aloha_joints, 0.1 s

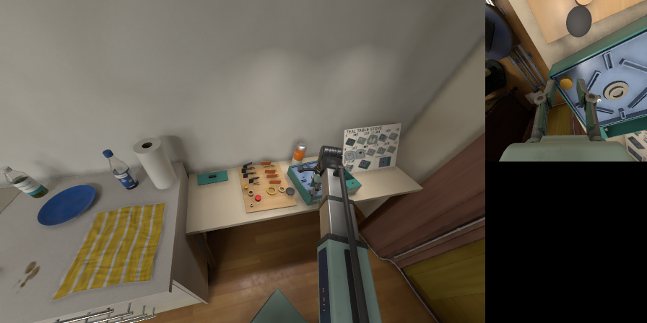R joints -32 95 103 103 -1 -96 85, 610 351 116, 0 -1 -100, 79 61 -1, 37. Torso joints 596. Base. Camera 10 230 789, 48 53 -70, 74 -67 0
[-0.564, 1.657, 0.103, 0.103, -0.011, -1.667, 1.479, 0.39, 0.596, 0.000, 0.000, 0.000]

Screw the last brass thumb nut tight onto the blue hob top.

[-0.626, 1.680, 0.103, 0.103, -0.005, -1.690, 1.272, 0.44, 0.596, 0.000, 0.000, 0.000]
